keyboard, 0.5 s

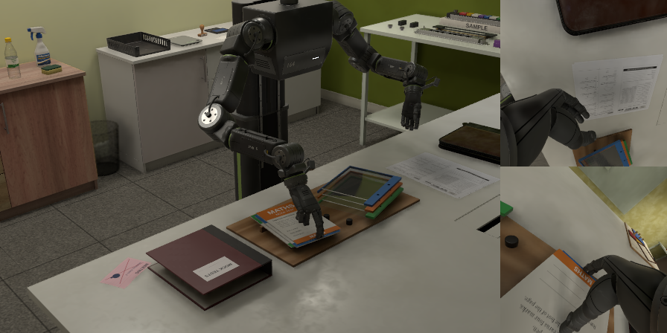R 133 873 1542, -5 100 8, 52 9 -85, 81, tips 13 -11 103, 20 89 104, 5 91 105, -8 34 56, -18 33 50. L 544 784 2084, -25 21 -95, -5 -98 -20, 22, tips 13 -22 105, 18 -56 105, 3 -56 105, -10 -57 102, -23 -59 92. Base. Camera 920, -1 41 91, 100 3 0

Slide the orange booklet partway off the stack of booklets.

R> a12 w20 middle 0 -1 0 L> x1
